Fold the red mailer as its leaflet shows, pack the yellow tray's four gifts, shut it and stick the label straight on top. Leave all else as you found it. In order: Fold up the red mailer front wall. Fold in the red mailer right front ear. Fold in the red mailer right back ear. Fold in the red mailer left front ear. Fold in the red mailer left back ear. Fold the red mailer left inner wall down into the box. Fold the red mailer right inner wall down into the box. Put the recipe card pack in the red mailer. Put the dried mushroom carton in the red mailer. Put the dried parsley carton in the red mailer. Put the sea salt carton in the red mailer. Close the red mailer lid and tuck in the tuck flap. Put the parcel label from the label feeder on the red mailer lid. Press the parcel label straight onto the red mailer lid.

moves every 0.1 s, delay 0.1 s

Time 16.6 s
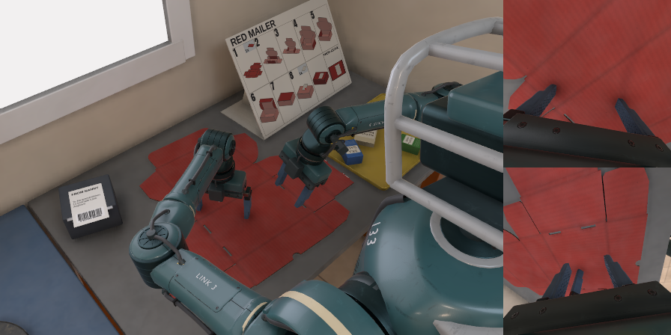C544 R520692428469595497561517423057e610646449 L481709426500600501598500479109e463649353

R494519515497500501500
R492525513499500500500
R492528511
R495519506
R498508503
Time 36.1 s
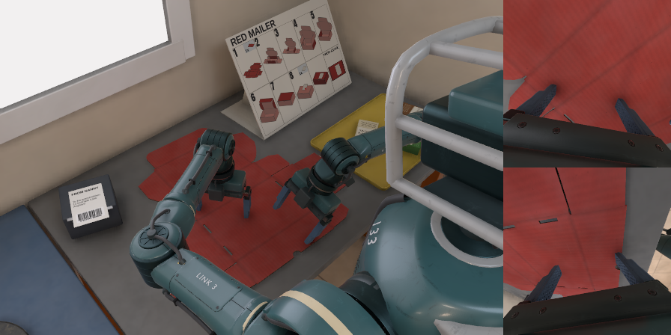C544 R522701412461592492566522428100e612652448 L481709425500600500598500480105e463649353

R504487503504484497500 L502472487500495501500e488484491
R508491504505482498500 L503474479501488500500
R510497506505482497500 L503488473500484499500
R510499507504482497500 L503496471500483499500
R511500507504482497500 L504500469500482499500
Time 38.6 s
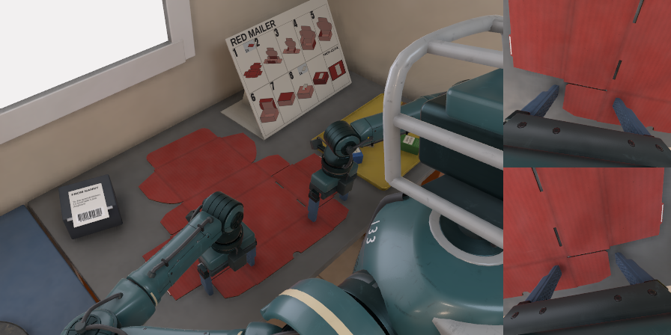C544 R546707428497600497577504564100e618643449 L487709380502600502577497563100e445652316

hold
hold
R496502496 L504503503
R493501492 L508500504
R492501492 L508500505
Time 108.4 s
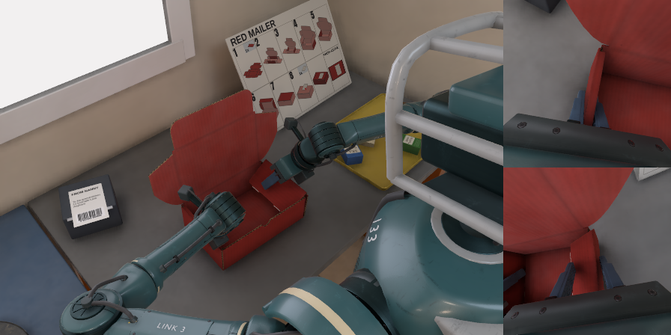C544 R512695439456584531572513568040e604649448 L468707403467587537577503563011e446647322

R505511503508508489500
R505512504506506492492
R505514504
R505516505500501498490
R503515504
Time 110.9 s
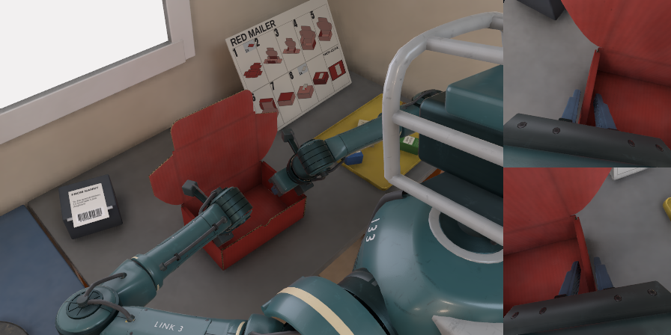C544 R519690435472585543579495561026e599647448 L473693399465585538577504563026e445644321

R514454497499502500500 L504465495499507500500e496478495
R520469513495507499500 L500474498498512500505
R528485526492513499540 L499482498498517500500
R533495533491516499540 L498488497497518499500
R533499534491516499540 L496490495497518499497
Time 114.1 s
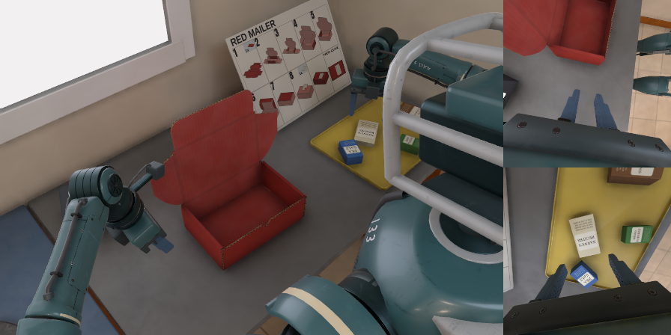C544 R578684491500600500595500469077e636638445 L457672375529593524562500422028e442632288

hold
R503512506
R506524513
R508530515
R507530514e496504501
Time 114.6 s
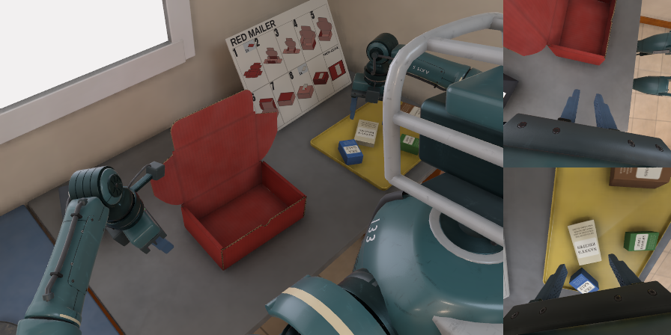C544 R580692496500600500595500469077e635641445 L457672375529593524562500422028e442632288

R505530510e495507501
R503529505e497508500
R502524501e498507500
R500514500
R500506500
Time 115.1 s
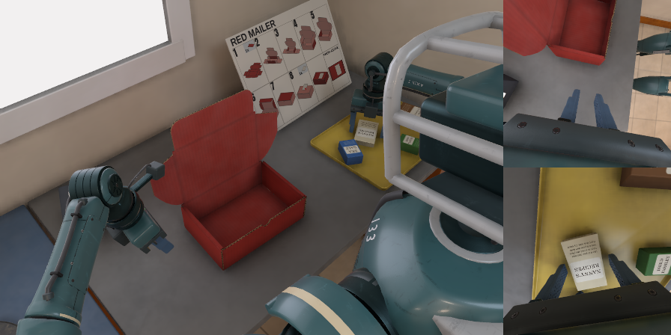C544 R581706498500600500595500469077e633644445 L457672375529593524562500422028e443631288

hold
hold
R500500500500500500472
hold
hold
hold
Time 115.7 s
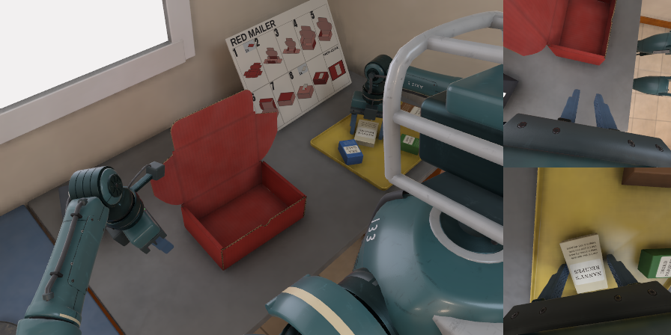C544 R581706499500600500595500469058e633644445 L457672375529593524562500422028e443632288

hold
hold
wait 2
R499477500
R497457497500499500500
R488457484500494500500
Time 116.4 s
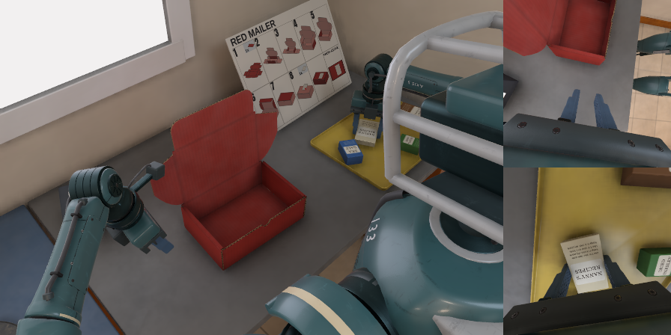C544 R581699498499600500595501469057e634641445 L457672375529593524562500422028e443631288

R480470471500489500500
R474484463500487500500
R470494460499487500500
R466497459499486500500
R463495461499486500500
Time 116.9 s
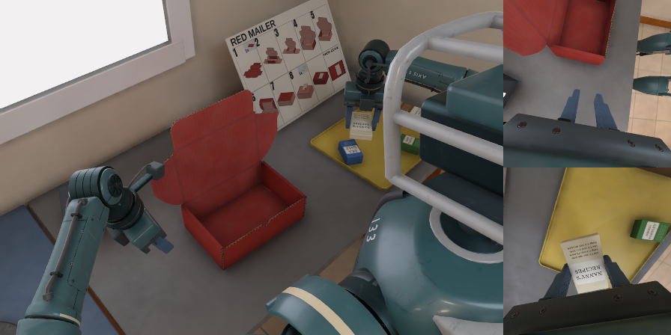C544 R568688481500600500599500490057e634640446 L457672375529593524562500422028e443632288

R461493464500486500500
R459491466500486500500
R459490467499486500500
R459490467499486501500
R459491467500487501500
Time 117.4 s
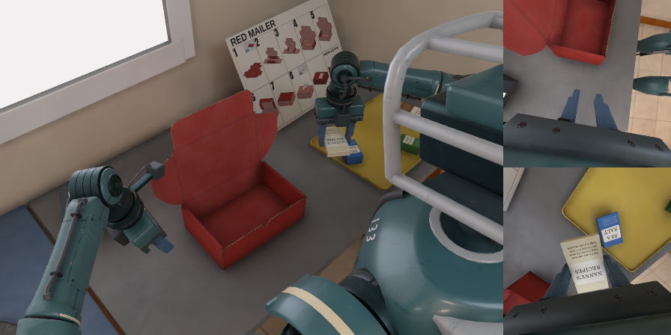C544 R547684461500600500599500517057e618640449 L457672375529593524562500422028e442632288

R459492467500487500500
R458494468500486500500
R458496468500486500500
R458498468500486501500
R458500468499486501500
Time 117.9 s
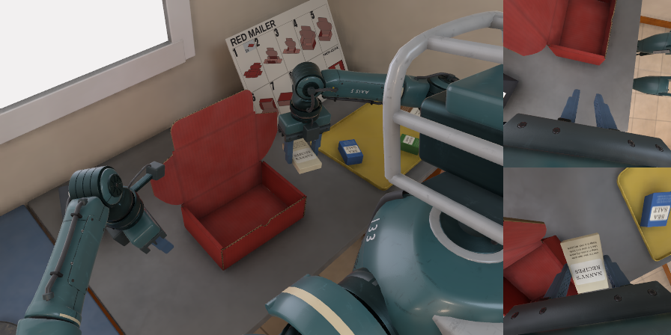C544 R525681443501600500591499542057e595640448 L457672375529593524562500422028e442631288

R457501468499486500500
R457501468500487500500
R458502468500490501500
R460505470500493501500
R468520476
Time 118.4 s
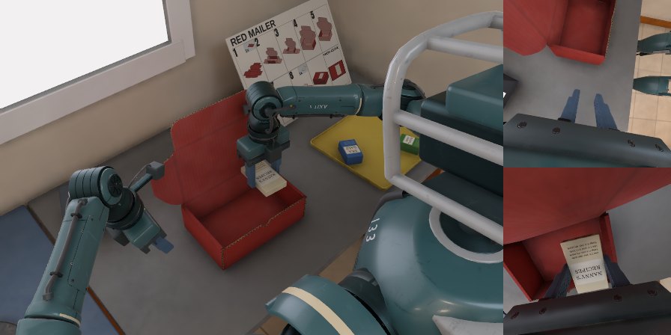C544 R499682424500600500579500562057e571639440 L457672375529593524562500422028e442631288

R477535483
R489546491
R497548497
R500536500
R501519500
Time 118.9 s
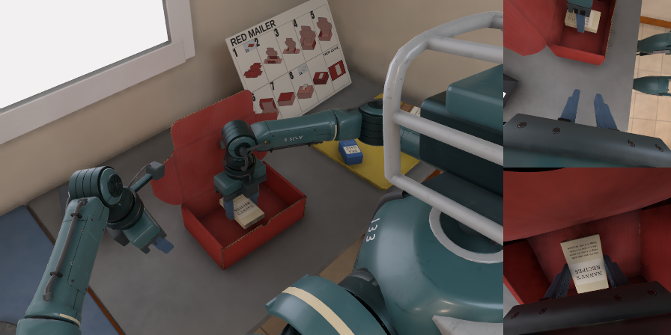C544 R493702419500600500578500562057e566649435 L457672375529593524562500422028e443632288

R501508500
R500505500
R500503500
hold
hold
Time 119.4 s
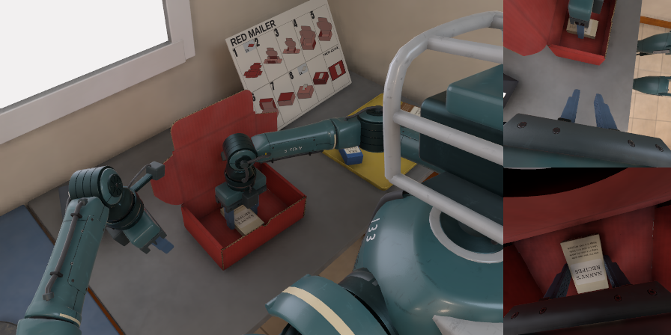C544 R493706419500600500578500562057e566650434 L457672375529593524562500422028e442632288

hold
R500500500500499500515
R500500500500499500509
hold
hold
R500487500
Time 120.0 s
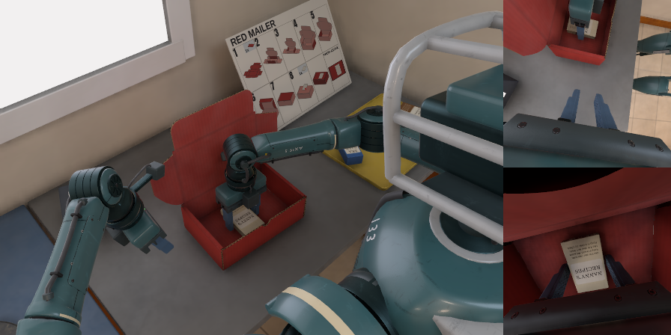C544 R493706419500600500578500563066e566650435 L457672375529593524562500422028e443632288

R500465501
R502451502500502500500
R506450505500503500500
R512459510500507500508
R519471515500513500500
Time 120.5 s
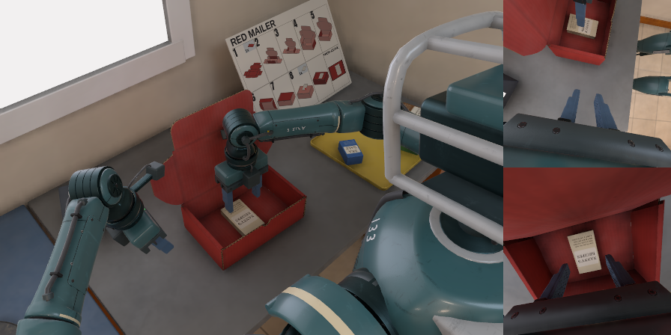C544 R495686421499600500580500560066e569640438 L457672375529593524562500422028e443632288

R524483518500517499500
R526491520500519499500
R527495520500519500500
R529498521500518500500
R529499521500518500500
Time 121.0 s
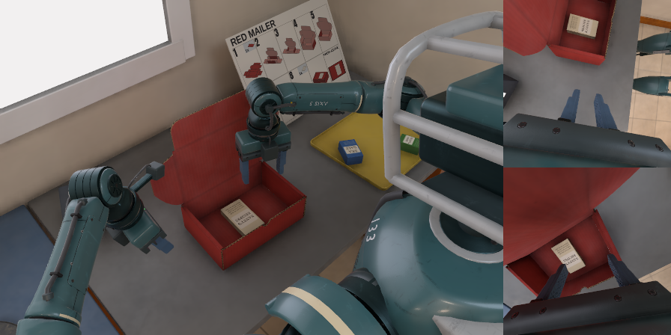C544 R510678432500600500596500528074e583638445 L457672375529593524562500422028e443632288

R528499521500519500500
R528499521500519499500
R529499522500518499500
R528499522500518500500
R528500521500518500500
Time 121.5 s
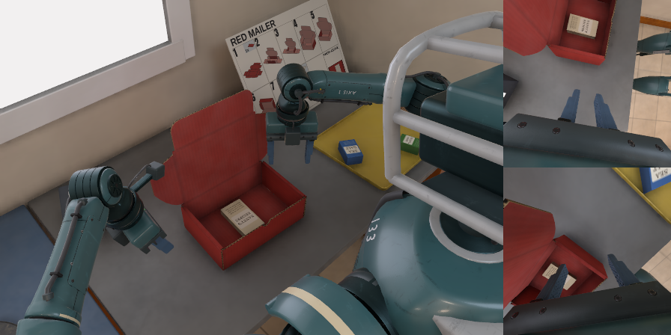C544 R526678444500600500600500493074e599638449 L457672375529593524562500422028e443632288

R528500521500518500500
R528501521500518500500
R528502522500518499500
R528503522500518499500
R528503521500519500500
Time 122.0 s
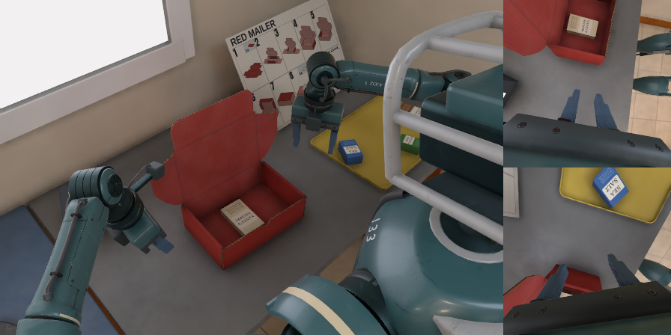C544 R541679456500600500591500459074e614639450 L457672375529593524562500422028e443632288

R529503521500519500500
R529504522500518500500
R528504522500518500500
R528504521500518499500
R528503521500518499500
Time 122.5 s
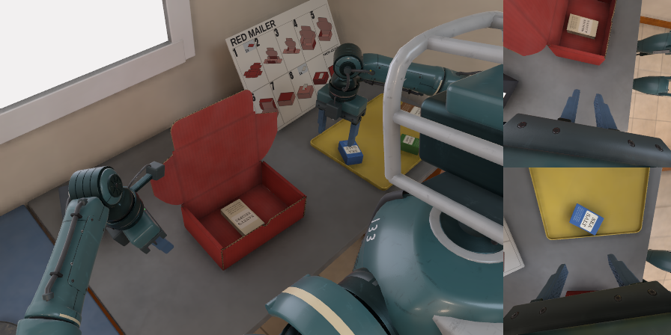C544 R557681468500600500571500430074e627639448 L457672375529593524562500422028e443632288

R528503522501518500500
R528504522501519500500
R528504522500519500500
R528503522500518500500
R528503522500518499500
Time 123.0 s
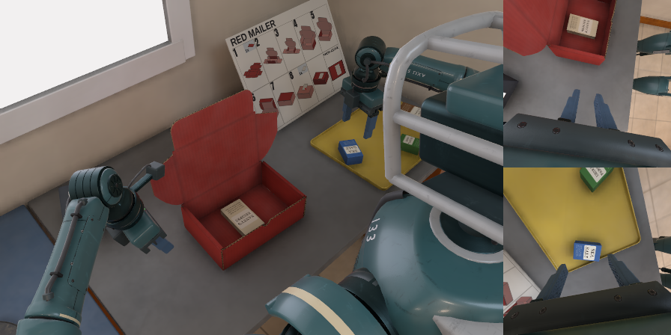C544 R570682479500600500545500411074e637638445 L457672375529593524562500422028e443632288

R527503522501518499500
R526502523501518500500
R526501524500518500500
R526501524500518500500
R526501524501518500500
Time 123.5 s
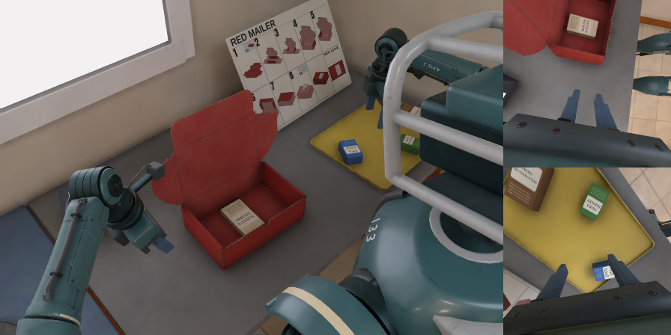C544 R585683491500600499513500401074e641638443 L457672375529593524562500422028e443632288

R525501524501519499500
R525501525500519499500
R525500525500518500500
R525500525501518500500
R524500525501518499500
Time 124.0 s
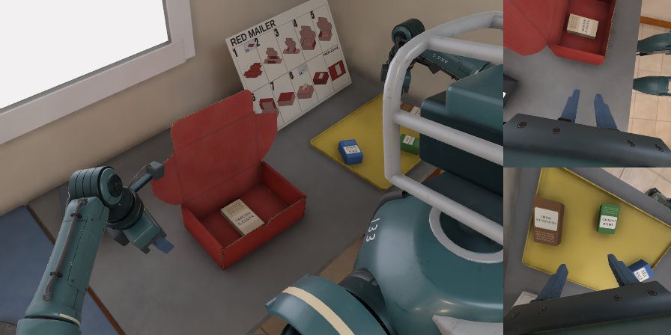C544 R598684505500600499477499403074e639637444 L457672375529593524562500422028e443632288

R524500525500518499500
R525501524500518500500
R525501525501518500500
R519500519501514499500
R509500509501507499500
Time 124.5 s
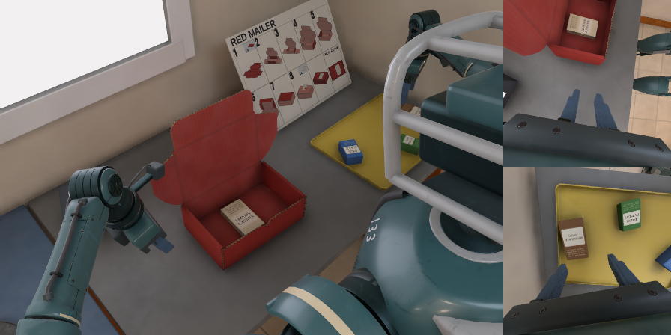C544 R612684520500600499444499417074e630636447 L457672375529593524562500422028e443632288

hold
hold
hold
R511514496500501500500
R521528493500503500500
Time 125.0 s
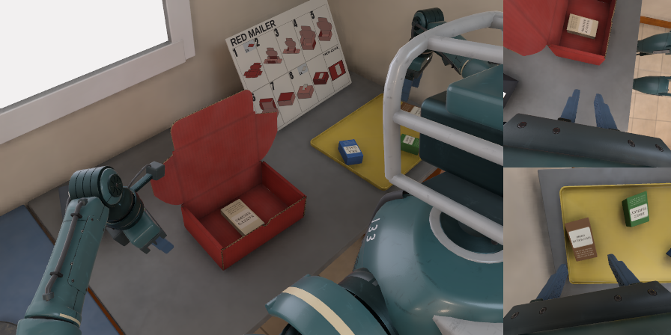C544 R613684520500600500443500418074e632637447 L457672375529593524562500422028e443631288

R520536494
R511536496
R505527498
R502515499
R500506499
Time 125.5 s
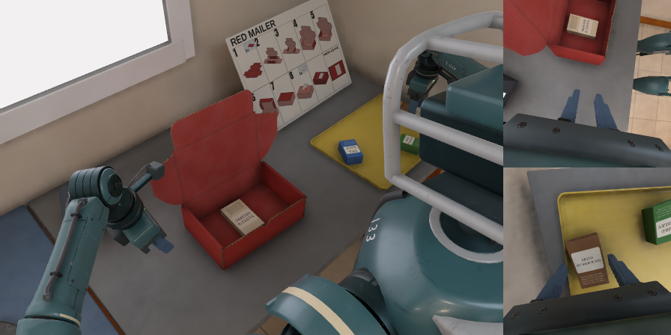C544 R620702518500600500440500420074e636643444 L457672375529593524562500422028e442632288

R499502500
hold
R500500500500500500472
hold
hold
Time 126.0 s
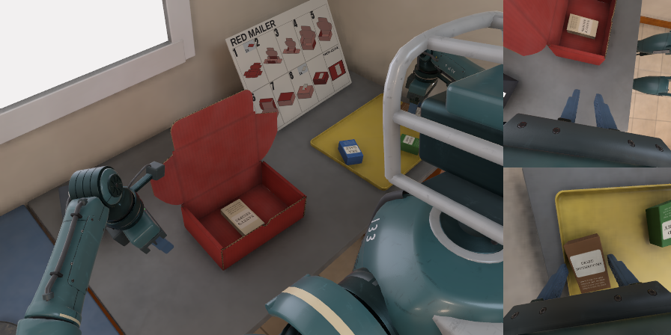C544 R620702518500600500440500420060e636643444 L457672375529593524562500422028e443632288

hold
hold
hold
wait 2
R498477500
R496456498
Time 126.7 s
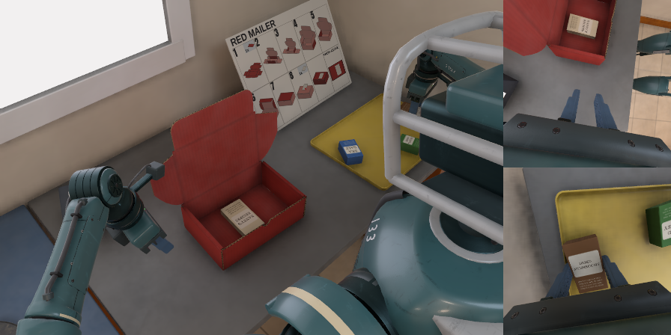C544 R620699518500600500441500420054e637641444 L457672375529593524562500422028e443632288

R488457490500495500500
R480472483500490500500
R476486479499486500500
R475495478499483500500
R474500478499481500500
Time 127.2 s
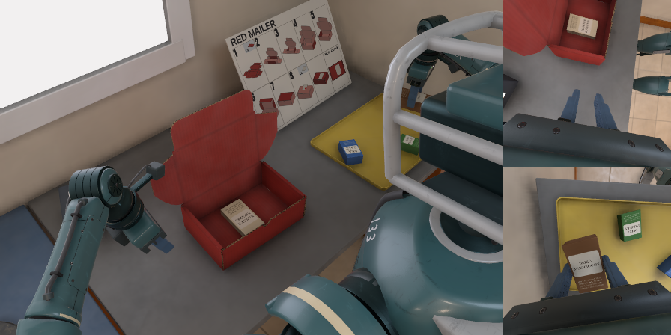C544 R611685510501600500455501411054e643638442 L457672375529593524562500422028e443632288

R474501478499481501500
R475500478499481501500
R475500478500481501500
R474500478500482500500
R474500478499482500500e500497500
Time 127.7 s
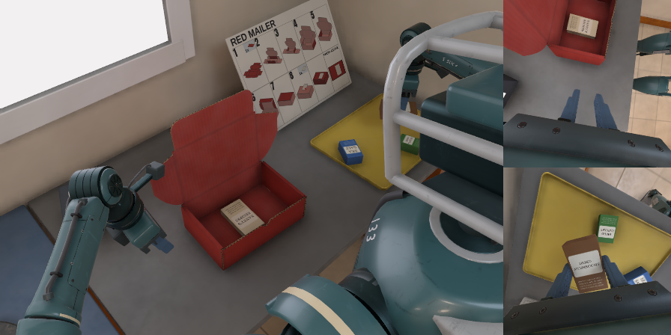C544 R596685496500600501493501400054e646638441 L457672375529593524562500422028e443632288

R474500478499481500500
R475499478500481501500
R474499478500481501500
R473499480499482500500
R473499480499482500500
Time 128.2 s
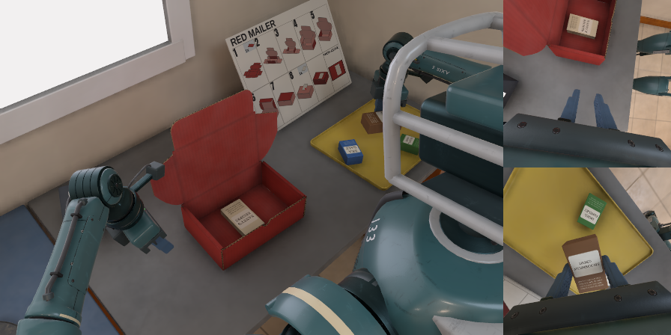C544 R584685485500600501525501403054e643638442 L457672375529593524562500422028e442632288

R472499481500481500500
R472499481500481500500
R472499481499482500500
R472499481499482500500
R472499481500481501500
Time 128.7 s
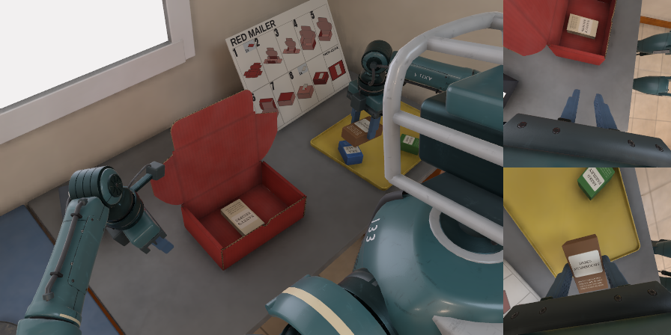C544 R567684473500600500560500420054e635640445 L457672375529593524562500422028e442632288

R472499480500481501500
R473498480499482500500
R472498480499482500500
R472498481500481500500
R473497481500481500500
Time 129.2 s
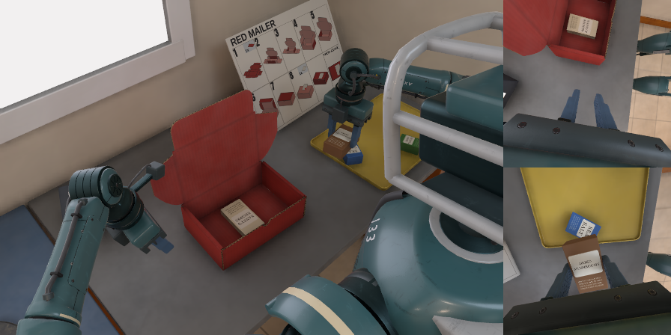C544 R553684463500600500582500443054e624641448 L457672375529593524562500422028e442632288

R473497480500482500500
R473498480500482501500
R472498480500481501500
R472498480500481500500
R473498480500482500500
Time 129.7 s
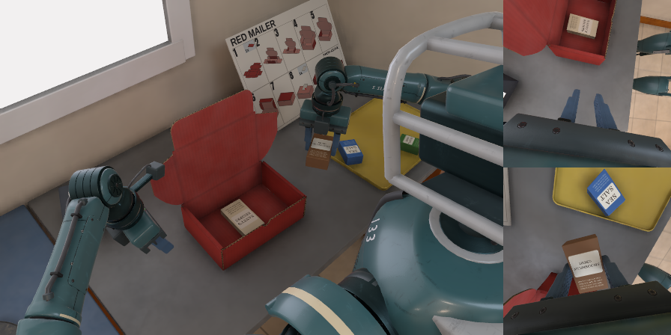C544 R539682452500600500597500476054e611641450 L457672375529593524562500422028e442632288

R473497480500482500500
R473497481500481500500
R473498480500481500500
R473498480499482500500
R472497480499482501500
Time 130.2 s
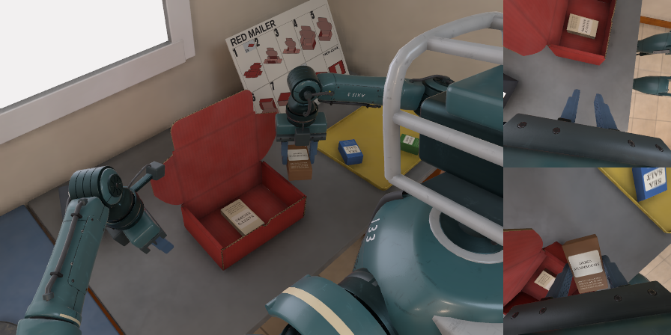C544 R524681441500600500599500511054e595641448 L457672375529593524562500422028e442632288

R472497480500481501500
R473498480500481500500
R473498480500482500500
R473497480500482501500
R472497480500482501500
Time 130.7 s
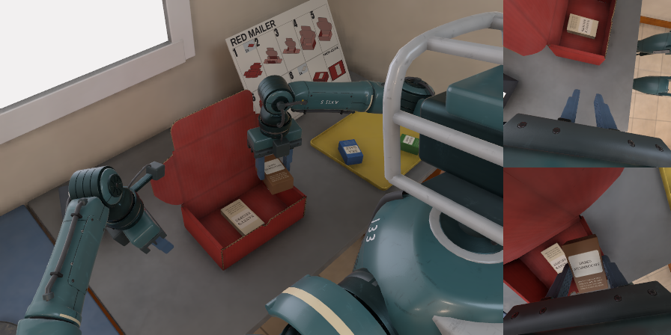C544 R507680429500600500588500548054e580639444 L457672375529593524562500422028e442632288

R470497478500485500500
R466498475500489500500
R461498472500494500500
R460500470
R466515474
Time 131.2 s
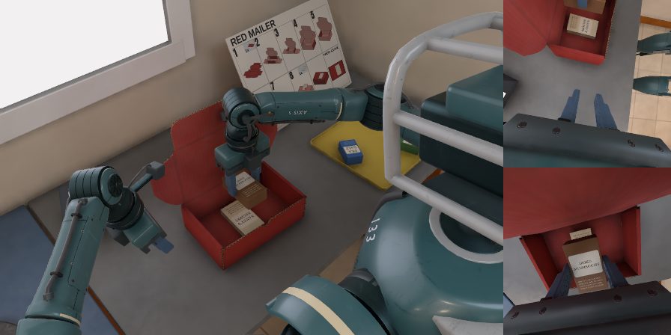C544 R490679417501600499578500563054e560636432 L457672375529593524562500422028e442632288

R474532481
R486546490
R496549497
R501537500
R501520501
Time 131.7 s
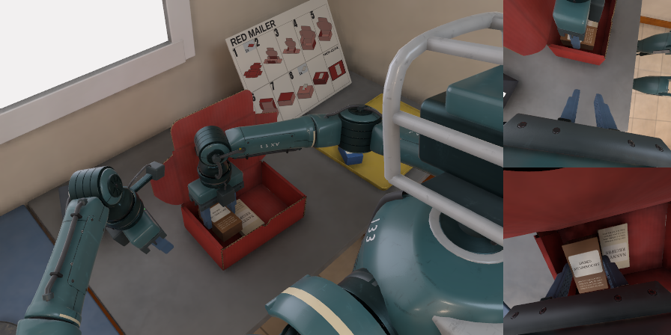C544 R481698410500600500578500563054e554646425 L457672375529593524562500422028e442632288

R500509500
R500505500
R501503500
hold
hold
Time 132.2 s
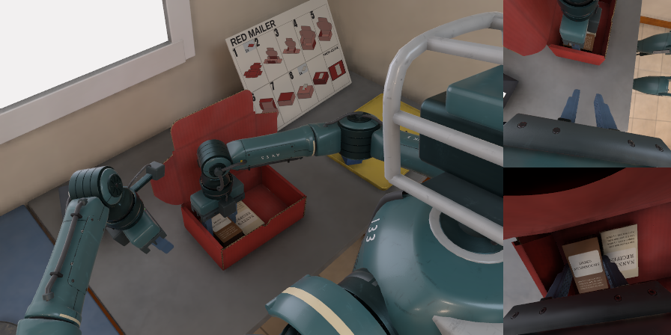C544 R481702410500600500578501562054e554647425 L457672375529593524562500422028e443632288

hold
R500500500
R500500500501500500514
R500500500501500500509
hold
R500500500
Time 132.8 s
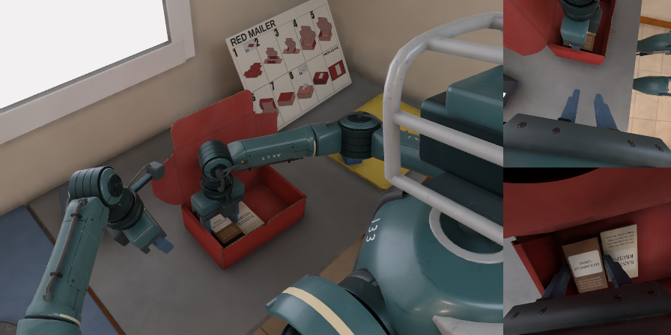C544 R481702410500600501578500562063e554647425 L457672375529593524562500422028e443632288

R500496500
R500478500
R500458501
R505450503499502500500
R512455507499504500516
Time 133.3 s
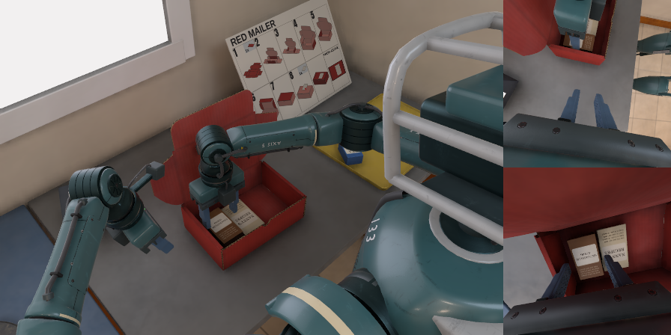C544 R483685411499600500579501561063e555639428 L457672375529593524562500422028e442632288

R526471515500508500500
R539487522500511499500
R545496525500512499500e542508528
R546499525500513500500e543509525
R546500525500513500500
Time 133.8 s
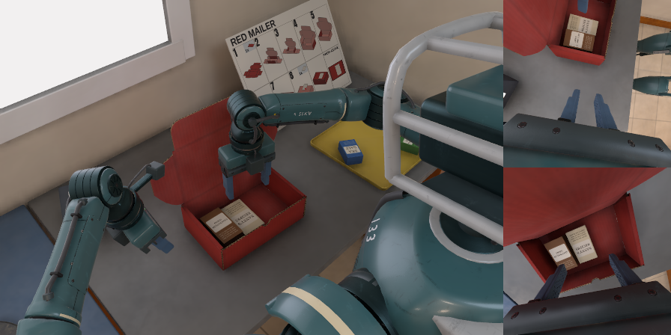C544 R502679421499600501589501545079e573639441 L457672375529593524562500422028e443632288

R547500526500513499500e547497520
R547501526499513499500e549492517
R546500526499513499500e549493513
R546500525500512499500
R546500525500512499500
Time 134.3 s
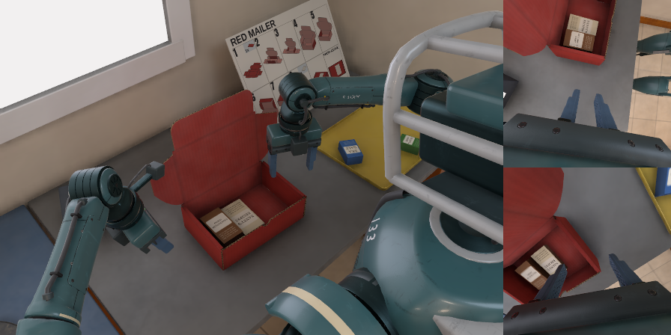C544 R527679435500600500597500523079e600636449 L457672375529593524562500422028e443631288

R546499525500513500500
R546499525500513500500
R547500525500513499500
R547499526500512499500
R546499526500512499500
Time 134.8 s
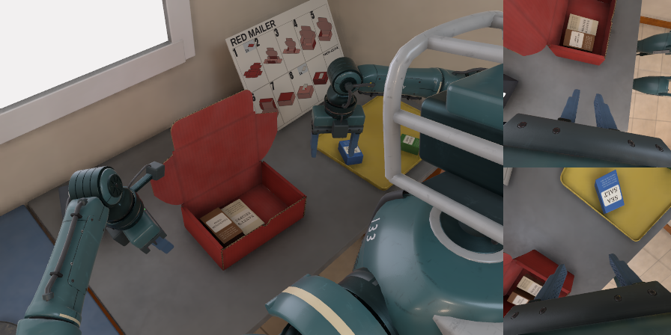C544 R552678449500600500600500498079e626636448 L457672375529593524562500422028e443631288

R546499525500513500500
R546499525500513500500
R547499525500512499500
R546500525500512499500
R546501525500513499500
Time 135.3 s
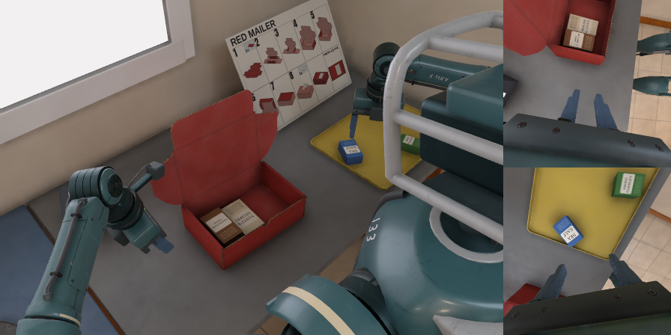C544 R580678465500600500596500473079e648634440 L457672375529593524562500422028e443631288

R546504525500513499500
R546508524500512500500
R545513524500512500500
R541515522501512499500
R525510513501507499500
